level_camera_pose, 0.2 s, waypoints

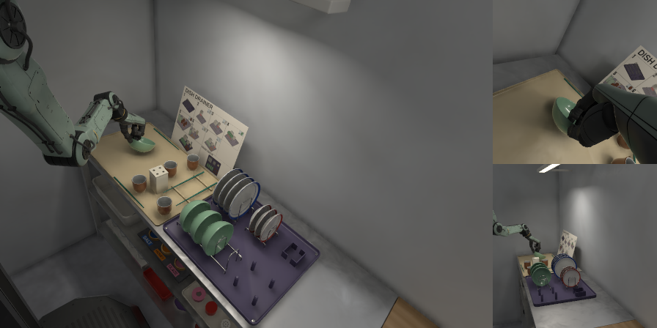R -386 830 1094, -2 100 -4, 53 5 85, 0, tips 19 48 148, 31 65 150, 8 66 150, -14 51 68. Base. Camera 1729, 10 63 77, 99 -16 0
R403707523498600496553505585000t500500500i500500500m500500500r500500500 B500500500

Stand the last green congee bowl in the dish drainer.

R405700526482594471550534580000t502516494i498493497m499493496
